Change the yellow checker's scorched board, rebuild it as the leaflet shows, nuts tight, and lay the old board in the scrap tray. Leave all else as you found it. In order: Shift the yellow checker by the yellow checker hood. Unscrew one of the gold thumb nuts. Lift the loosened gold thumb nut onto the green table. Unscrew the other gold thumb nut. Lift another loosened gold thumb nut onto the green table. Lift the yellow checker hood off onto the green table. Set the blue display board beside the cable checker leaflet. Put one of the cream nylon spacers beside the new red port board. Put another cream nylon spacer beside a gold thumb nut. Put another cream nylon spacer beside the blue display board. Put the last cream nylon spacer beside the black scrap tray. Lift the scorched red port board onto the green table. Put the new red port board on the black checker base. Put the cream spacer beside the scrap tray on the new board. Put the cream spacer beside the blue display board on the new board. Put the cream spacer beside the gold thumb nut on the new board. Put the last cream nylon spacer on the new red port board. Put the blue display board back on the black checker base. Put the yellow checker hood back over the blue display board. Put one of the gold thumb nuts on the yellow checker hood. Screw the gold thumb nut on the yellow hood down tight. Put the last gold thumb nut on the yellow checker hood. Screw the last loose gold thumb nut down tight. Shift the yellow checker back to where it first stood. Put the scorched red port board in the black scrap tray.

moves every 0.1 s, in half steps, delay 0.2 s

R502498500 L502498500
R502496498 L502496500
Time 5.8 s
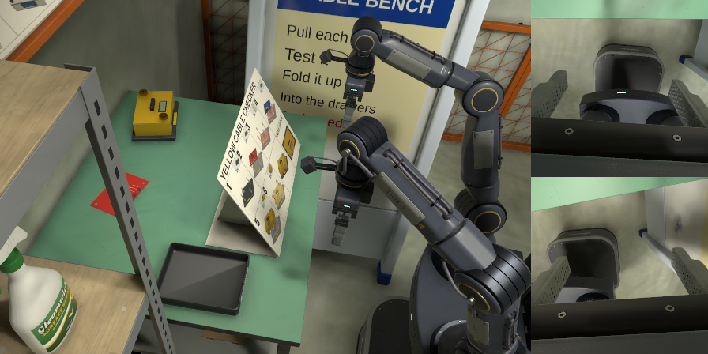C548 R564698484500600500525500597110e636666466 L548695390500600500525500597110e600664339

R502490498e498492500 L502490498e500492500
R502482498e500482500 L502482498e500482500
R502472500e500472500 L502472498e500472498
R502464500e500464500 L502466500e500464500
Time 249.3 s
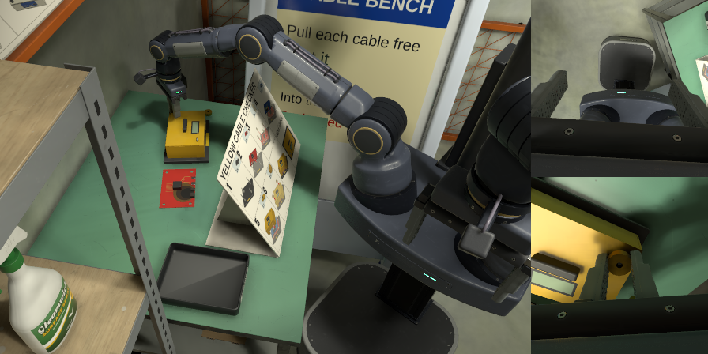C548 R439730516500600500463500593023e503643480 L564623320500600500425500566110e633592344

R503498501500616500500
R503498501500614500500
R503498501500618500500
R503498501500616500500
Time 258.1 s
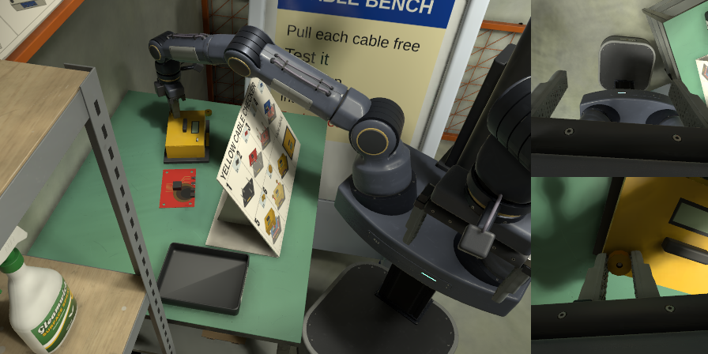C548 R439731516500600500546500411024e497645471 L564623320500600500425500566110e633593344

hold
hold
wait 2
R504498498
hold
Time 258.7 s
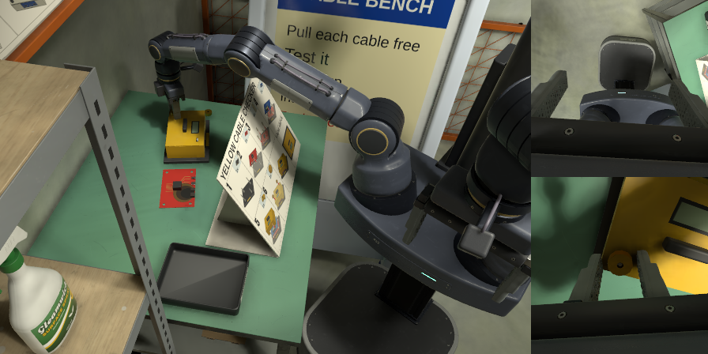C548 R439731516500600500545500410038e497645471 L563623320500600500425500566110e633593344

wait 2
R502488499
R502478499
R503466501
R505462502500492500500
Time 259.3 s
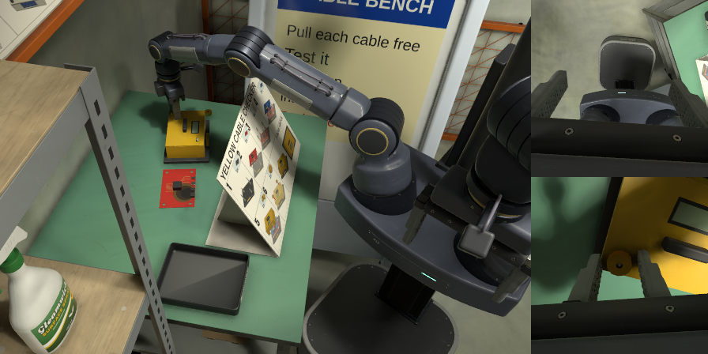C548 R439729516500600500544500410038e497644471 L563623320500600500425500566110e633593344

R515466513500460500500
R528478522500426500500
R537490531500406500500
R540502534500402500500
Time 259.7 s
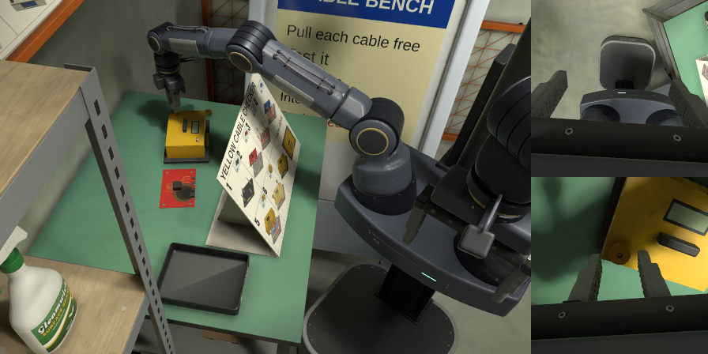C548 R441723518500600500566500425038e500639472 L564623320500600500425500566110e633593344

R540508532500402500500
R540510532500402500500
R538510533500402500500
R540512532499402498500
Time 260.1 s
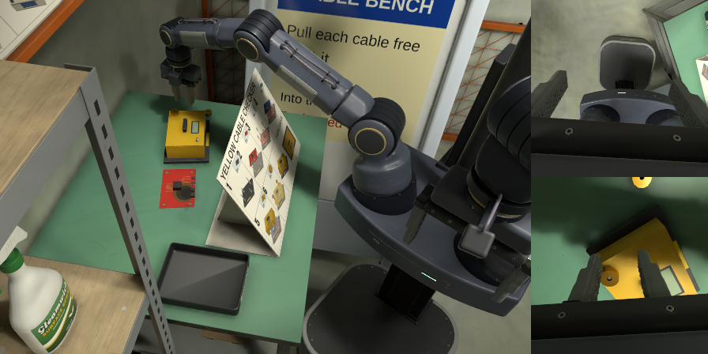C548 R449724525500600501599500486038e504636477 L564623320500600500425500566110e633593344

R537516531499404498500
R537520531500400500500
R533526528498402501500e522506536
R529530524500404500500e519510535
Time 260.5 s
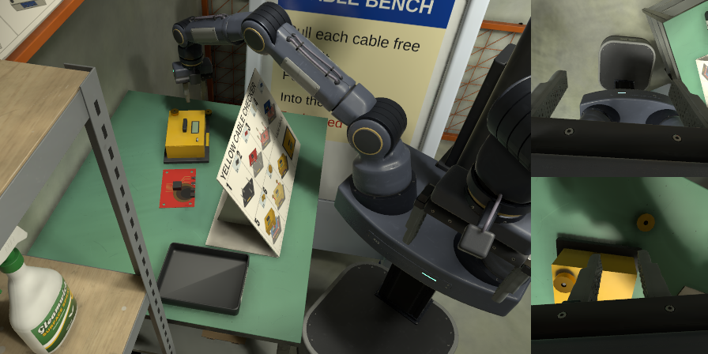C548 R455727531500600500588500547038e508636483 L564623320500600500425500566110e633593344

R525538519500402500500
R519542513500404500500
R513542509500412500500
R509538505500422500500
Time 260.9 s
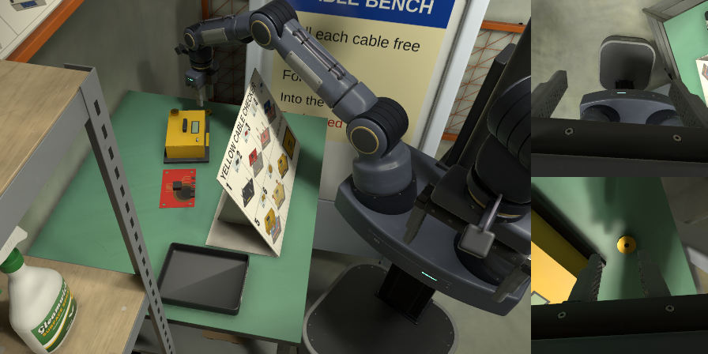C548 R461735535500600500537500593038e512638490 L564623320500600500425500566110e633592344

R504520503500452500500
R503506501
hold
hold
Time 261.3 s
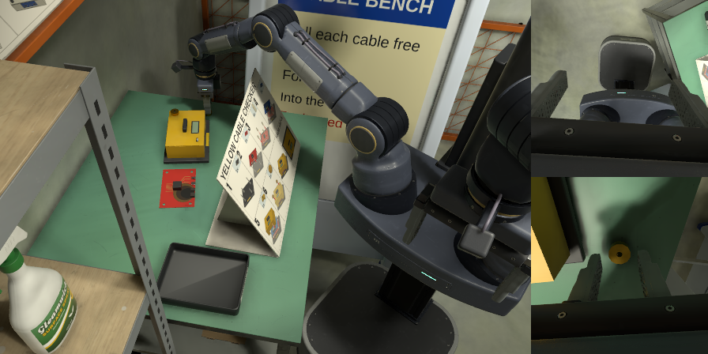C548 R462741536500600500492500600038e512642492 L564623320500600500425500566110e633592344

R502508499
R502520499
R503526501
R503522501
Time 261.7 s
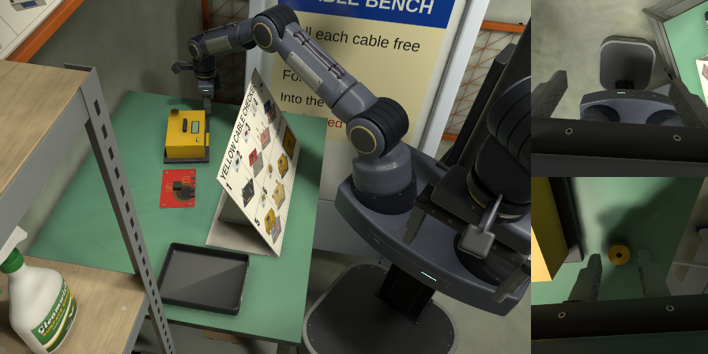C548 R462744536500600500492500600038e512643493 L564623320500600500425500566110e633592344

R504514500
hold
hold
R502498499501500502462
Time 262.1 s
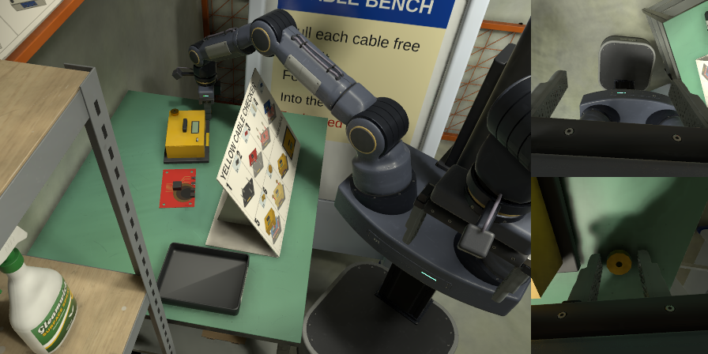C548 R462747536500600500492500600038e511645493 L564623320500600500425500566110e633592344

hold
hold
hold
hold
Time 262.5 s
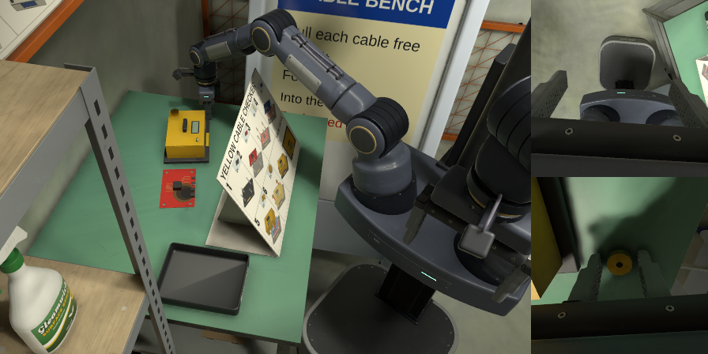C548 R462747536500600500492500600038e511645493 L564623320500600500425500566110e633592344

hold
hold
hold
hold
hold
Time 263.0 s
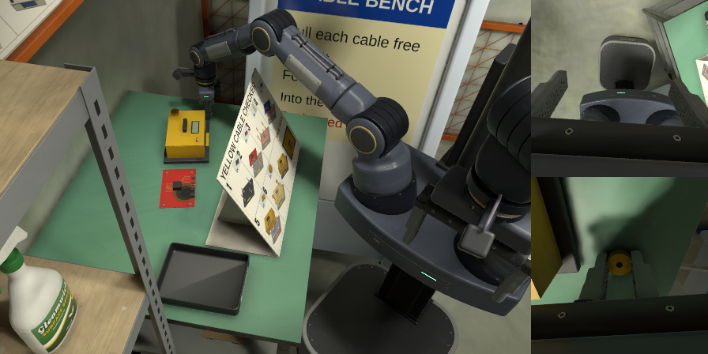C548 R462747536500600500492500600023e511645493 L564623320500600500425500566110e633592344

R503482501
R503462501
R503442501
R503428496499494498500
R502414481499466498500
